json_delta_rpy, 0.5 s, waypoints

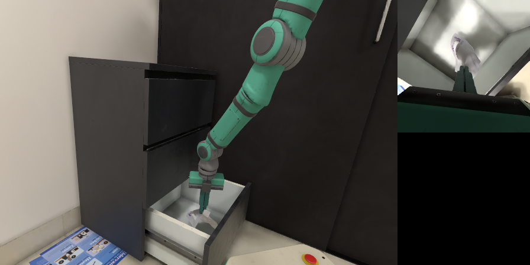R 362 147 213, 10 -3 -99, -27 -96 0, 2. Camera -329 414 746, 92 -29 -27, -28 -96 9

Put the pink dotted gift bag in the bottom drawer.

{"arm": {"position": {"x": 0.2, "y": 0.0, "z": -0.1}, "rotation": {"roll": 0.0, "pitch": 0.0, "yaw": -0.1}, "grip": 0.43}}
